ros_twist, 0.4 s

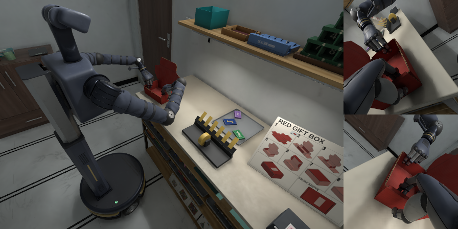R 567 -65 53, 1 15 -99, 2 99 15, 34, tips 15 22 124, 23 72 126, 6 71 125, -10 44 75, -21 39 59. L 560 144 43, 0 -16 -99, 5 99 -16, 3, tips 17 -36 123, 22 -54 125, 5 -54 125, -10 -43 56, -22 -42 50. Base. Camera -148 -823 807, 53 52 -67, 71 -70 2

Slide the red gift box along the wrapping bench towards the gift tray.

right_twist: {linear: {x: 0.001, y: 0.000, z: 0.001}, angular: {x: 0.00, y: 0.00, z: 0.00}}
right_gripper: {position: 0.025}
right_thumb: {thumb_x: 0.001, thumb_y: 0.014, thumb_z: 0.001}
right_index: {index_x: 0.000, index_y: -0.015, index_z: 0.000}
right_middle: {middle_x: -0.001, middle_y: -0.011, middle_z: 0.002}
right_ring: {ring_x: 0.000, ring_y: -0.006, ring_z: -0.022}
right_little: {little_x: 0.000, little_y: 0.000, little_z: 0.000}
left_twist: {linear: {x: 0.001, y: 0.000, z: 0.003}, angular: {x: -0.01, y: -0.01, z: 0.04}}
left_gripper: {position: 0.000}
left_thumb: {thumb_x: 0.001, thumb_y: 0.006, thumb_z: 0.006}
left_index: {index_x: 0.000, index_y: 0.000, index_z: 0.000}
left_middle: {middle_x: 0.001, middle_y: -0.004, middle_z: 0.001}
left_ring: {ring_x: 0.000, ring_y: 0.000, ring_z: 0.000}
left_little: {little_x: 0.000, little_y: 0.000, little_z: 0.000}
cmd_vel: {linear: {x: 0.000, y: 0.000}, angular: {z: -0.002}}
